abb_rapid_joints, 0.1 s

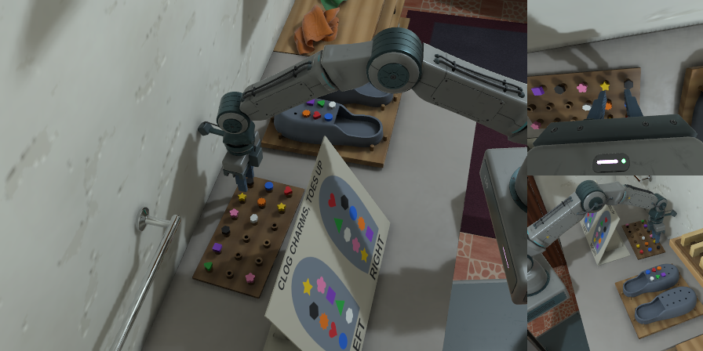R joints 13 60 7 62 -7 58 14, 714 -111 67, 0 1 -100, -34 -94 -1, 32. Torso joints 593. Base. Camera 564 863 1272, 7 -63 -77, -100 -1 -8
MoveAbsJ [13.3,59.7,7.1,62.5,-6.8,58.3,13.7], vmax, fine, tool0;
g_MoveTo 32.3;
Set_torso [592.7];
Set_base [0.0,0.0,0.0];

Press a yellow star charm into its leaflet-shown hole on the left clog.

MoveAbsJ [11.7,61.5,7.0,59.4,-6.7,59.3,14.9], vmax, fine, tool0;
